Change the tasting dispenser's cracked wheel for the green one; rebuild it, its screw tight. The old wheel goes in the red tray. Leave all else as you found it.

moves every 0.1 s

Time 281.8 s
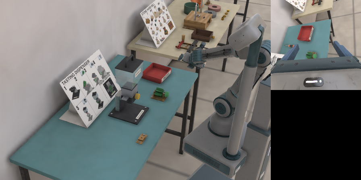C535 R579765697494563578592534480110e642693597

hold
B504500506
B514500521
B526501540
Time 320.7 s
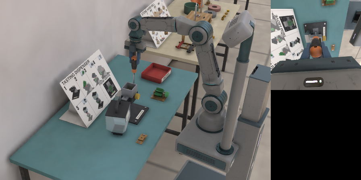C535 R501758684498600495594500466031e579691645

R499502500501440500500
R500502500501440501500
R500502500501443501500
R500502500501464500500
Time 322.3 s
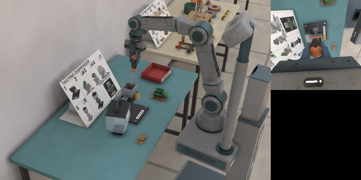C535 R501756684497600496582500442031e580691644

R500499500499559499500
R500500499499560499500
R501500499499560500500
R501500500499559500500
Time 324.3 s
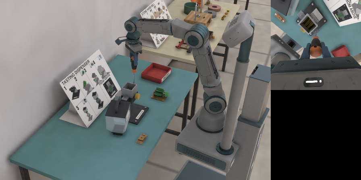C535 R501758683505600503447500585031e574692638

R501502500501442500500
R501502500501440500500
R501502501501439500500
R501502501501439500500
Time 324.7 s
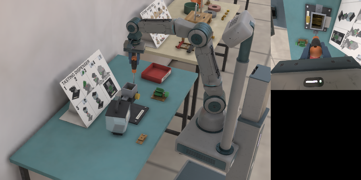C535 R501758683500600506401500511031e578691639

R500502501501440500500
R500502501501440500500
R500502501501439501500
R500502501501439501500
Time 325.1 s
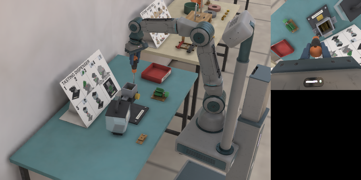C535 R501758683496600503429500430031e580691640

R500502500502440501500
R500502500502440501500
R500502501501439501500
R499502501501439500500
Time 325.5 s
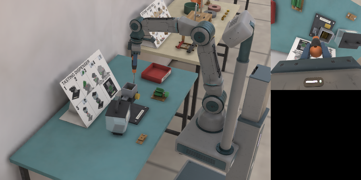C535 R501758684495600499510500401031e581690641

R499502501502439500500
R500502500502440501500
R500502501501440501500
R499502501501439501500
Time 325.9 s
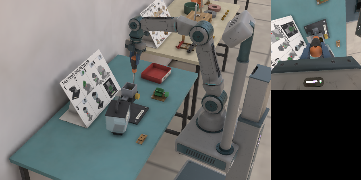C535 R501758684497600496584500445031e580691644

R499502500501439500500
R500502500501439501500
R500502500501440501500
R500502500501444500500
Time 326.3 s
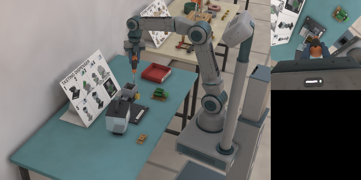C535 R501758684502600495595500530031e578692646

R500503500501464500500
R500503500500486500500
hold
hold
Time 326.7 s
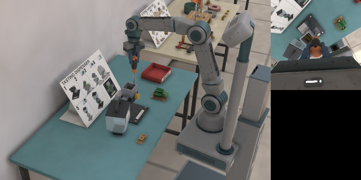C535 R501758684503600496587500550031e578692647

R500498500
R500495500500504500500
R501495500499524500500
R501497500499547500500
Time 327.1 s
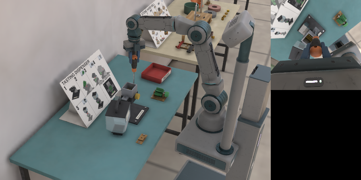C535 R501756684501600495596500527031e578692647

R501499501499557499500
R500500500499559499500
R500500500499559499500
R501499499499559499500
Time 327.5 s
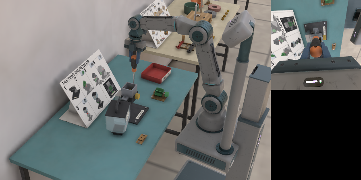C535 R501756684497600496582500442031e580691645

R501499500499560500500
R500500499499560500500
R500500500499559499500
R500499500499559499500
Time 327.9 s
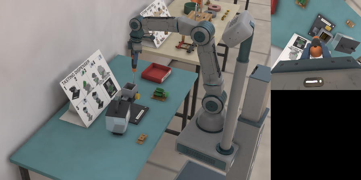C535 R501756684495600500506500400031e581690642

R500499499499560499500
R501500499499560500500
R500501500499559500500
R500500499499559500500
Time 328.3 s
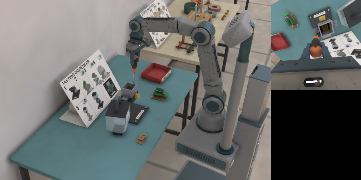C535 R501756683496600505426500433031e581690640

R499500499498560499500
R499500500498560499500
R500500501499559499500
R500499500500559500500e491502495
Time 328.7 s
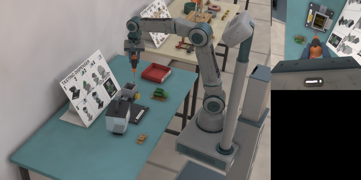C535 R501756683501600506401501516031e578691640

R500499499499560500500
R499500499499560499500
R500500501499559499500
R500501501499555500500
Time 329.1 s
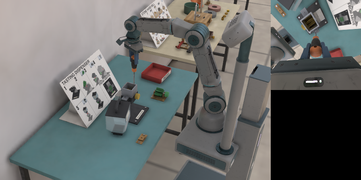C535 R501756683505600503450500586031e574692638

R500504500500535500500
R500506500500509500500
R500505500501478500500
R501504500501455500500
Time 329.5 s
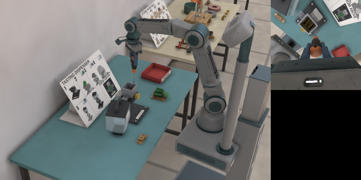C535 R501757683505600503447500585031e574692638

R501503500501445500500
R500503501501443500500
R500503501501443500500
R500503501501443500500
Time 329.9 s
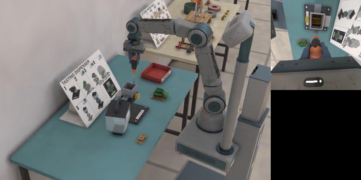C535 R501757683501600506402500518031e577691639

R501503500501443500500
R500503501501443500500
R500502501501443500500
R500502501501443500500
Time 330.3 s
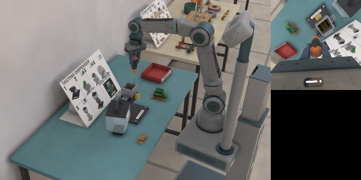C535 R501757683497600504421500438031e580691640

R500502501501443500500
R500502501502443501500
R500502501502443501500
R500502501501443500500
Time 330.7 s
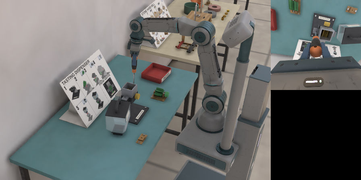C535 R501758683494600501494500400031e582690641

R499502501501443500500
R500502501501443501500
R500502500502442501500
R500502500502446501500
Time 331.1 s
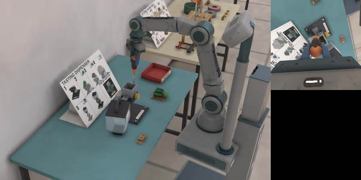C535 R501758684496600496570500429031e581691644

R499502501501466500500
hold
hold
R500502500
R500501500500499500507
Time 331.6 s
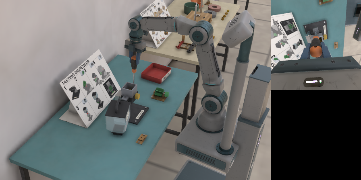C535 R501758684497600495583500444031e580691645

R500494500500501500500
R500486501501503500500
R500475504503504501500
R498469509506504501500
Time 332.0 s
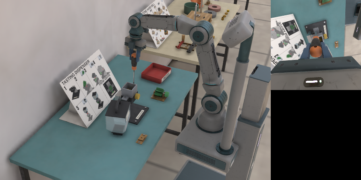C535 R501752685496600498581502441032e581691644

R495476520515500502500
R492486532524495502500
R488493542531490502500
R485498549534486502500
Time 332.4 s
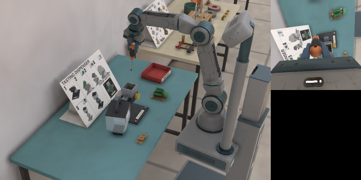C535 R497744697493596529584521450032e581691642

R482504552534482501500
R480508553533478499500
R478515552530474497500
R478521550527471495500
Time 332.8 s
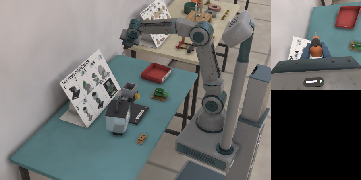C535 R489748720478573564594534493032e579691643

R479529548524468494500
R480536544521466494500
R482542539517466493500
R485548533513466492500
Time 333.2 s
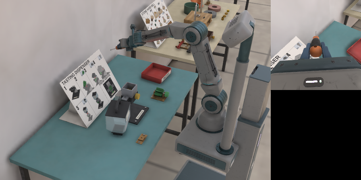C535 R480762738451556567586519547032e573695650

R488553528509467492500
R491555524506467493500
R494555522505469493500
R497555519504472493500
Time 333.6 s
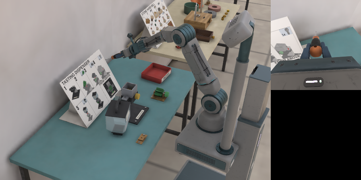C535 R475786749431558543555504583032e560705664

R498548513502478495500
R500540508501486497500
R502535504501493499500
R502532501501497501500
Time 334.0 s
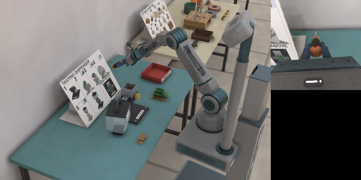C535 R475804753426561527534500594032e554715676

R508532497501499505500
R514531495503500508500
R517531496504501510500
R514532497504501510500
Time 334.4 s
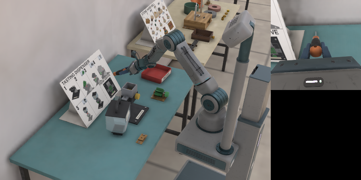C535 R479818751419552529533500594032e552721681

R511532498503501508500
R507527499503500507500
R505522499503500505500
R503517499502500504500
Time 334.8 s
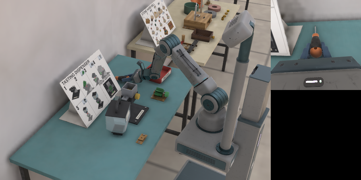C535 R483829750414541531534500594032e548731687

R502510499
hold
hold
R500500500
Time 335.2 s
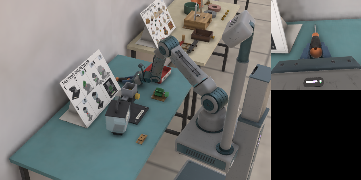C535 R483832750413538531534500594032e547733688

R500500500500500499517
hold
hold
hold
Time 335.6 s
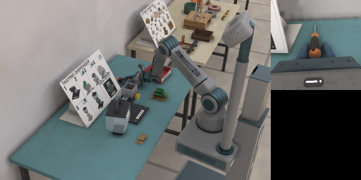C535 R483832750413539531534499594049e547733688

hold
hold
R504495498
R509489496
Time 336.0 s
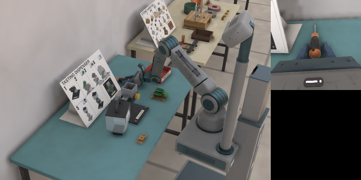C535 R484831750413539531534499594049e547732688

R516480494e514480495
R520474492500500500536e518473491
R516467487501501498500e516467480
R506464481502502495500e514462469
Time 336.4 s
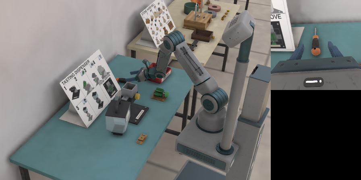C535 R491820746414540532534498594085e554721683

R492461474504504491500
R484460471504505489500
R481460466503505489500
R484461464502505490500
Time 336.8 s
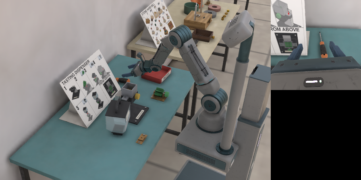C535 R486803734423549540540488591085e559705663

R489461461501506491500e517474447
R494462458499506492500e520477447
R498465454497505492500e528479455
R504469453494505492500e536481466
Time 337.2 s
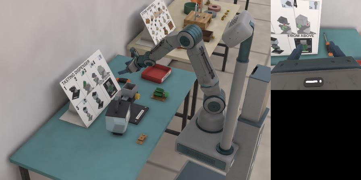C535 R483787716433559546545483588085e569695641

R509473450492504492500
R513477449491503491500
R519482448490501490500
R523486446489500490500
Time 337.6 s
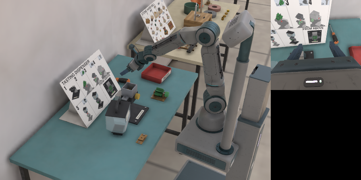C535 R489776694444572541548488587085e589688636

R525491445487499490500
R525497449487498490500
R519506459488498491500
R512514470491498492500
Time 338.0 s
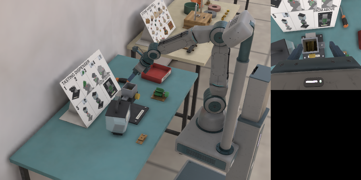C535 R499775673454585526546497589085e601687633

R503518484494498495500
R497516495
R497509501499500499500
hold
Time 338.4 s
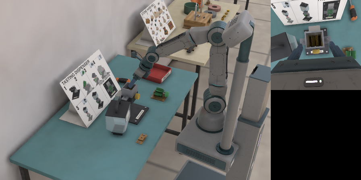C535 R499781669458588521544500590085e598687633

hold
R500500500
R499501500
R496504500
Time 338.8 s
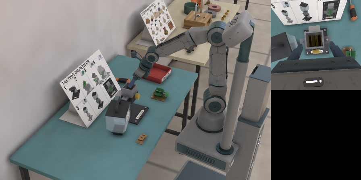C535 R499781669458588521544500590085e598687633

R493508500
R491512501
R490516502
R490518503
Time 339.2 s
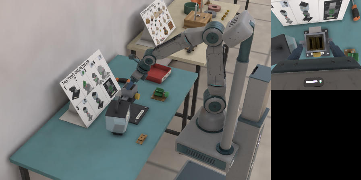C535 R496786670458588521544500590085e591688634

R491518504
R493514504
R495511503
R498506501
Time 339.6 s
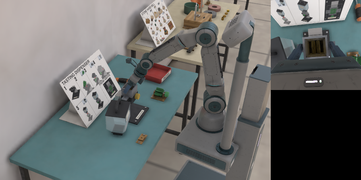C535 R492792671458589521544500590085e585689636

hold
hold
R500500500500499500460
R500500500500499500460
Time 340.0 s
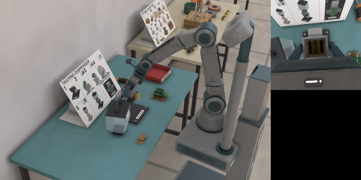C535 R492793671458588520543500590072e584689636

R500500501500500500460
R500500501500500500490
R500499501500500500490
R500495500500500500490
R500491500
